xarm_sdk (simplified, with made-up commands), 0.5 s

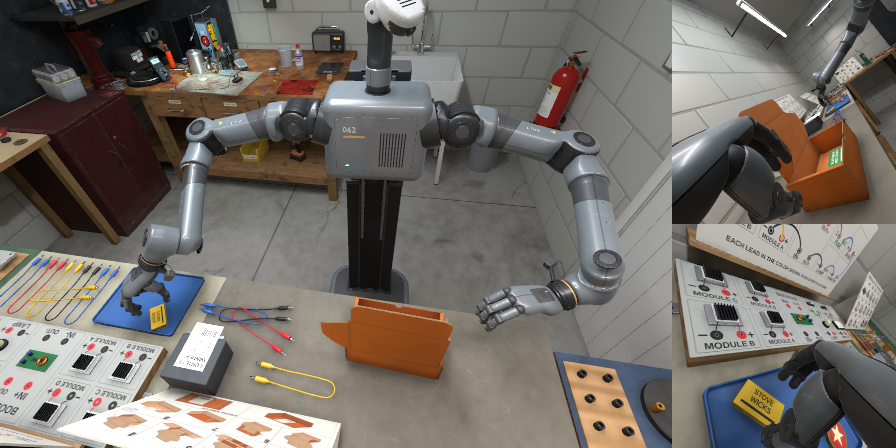R 503 -588 66, 0 0 -100, 56 -83 0, 57, tips 17 10 124, 27 83 125, 6 84 125, -13 40 67. L 488 293 146, 17 -57 -81, -25 76 -59, 35, tips 17 -21 123, 26 -72 124, 6 -73 124, -15 -73 121. Base. Camera 907 23 831, -70 -13 -70, -14 99 -4
right.set_servo_cartesian([503.3, -588.0, 66.0, -179.8, 0.1, 34.2])
right.set_gripper_position(509)
right.move_thumb(17.0, 9.7, 123.7)
right.move_index(26.9, 83.4, 124.6)
right.move_middle(5.6, 83.9, 124.7)
right.move_ring(-13.1, 40.2, 67.0)
left.set_servo_cartesian([487.7, 293.2, 145.9, -143.7, -0.6, -162.0])
left.set_gripper_position(312)
left.move_thumb(17.1, -20.8, 123.0)
left.move_index(25.8, -72.2, 124.4)
left.move_middle(5.6, -72.9, 124.4)
left.move_ring(-14.9, -73.1, 121.2)
base.move(0.0, 0.0, 0.0)

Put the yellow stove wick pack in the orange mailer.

right.set_servo_cartesian([506.1, -586.6, 29.7, -179.8, 0.1, 34.7])
right.set_gripper_position(507)
right.move_thumb(16.2, 9.6, 123.7)
right.move_index(27.1, 83.1, 124.6)
right.move_ring(-13.2, 40.2, 66.6)
left.set_servo_cartesian([488.0, 292.5, 146.1, -143.7, -0.6, -162.0])
left.set_gripper_position(310)
left.move_thumb(17.1, -20.6, 123.0)
left.move_index(25.8, -71.8, 124.4)
left.move_middle(5.6, -73.0, 124.5)
left.move_ring(-15.3, -73.8, 121.2)
